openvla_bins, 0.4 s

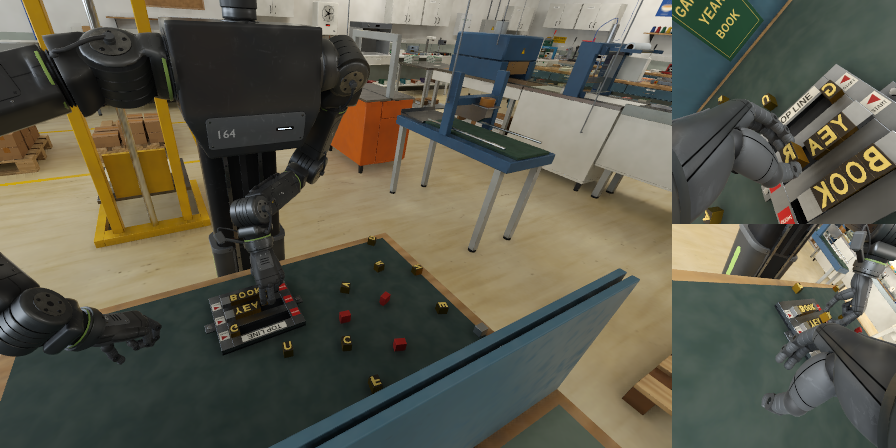R -379 235 605, -6 84 54, 59 -41 70, 38, tips 13 14 105, 20 64 105, 6 65 105, -8 34 56, -18 33 50. L -169 168 757, -8 77 64, -45 -60 66, 19, tips 12 -23 104, 20 -55 105, 5 -55 105, -8 -36 47, -18 -35 43. Base. Camera 1474, 5 -84 -54

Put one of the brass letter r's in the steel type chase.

128 128 128 128 128 128 121 128 128 128 128 128 128 128 128 128 128 128 128 128 128 128 128 136 132 128 128 127 13 128 128 128 128 128 128 128 128 128 128 128 128 128 128 128 128 128 128
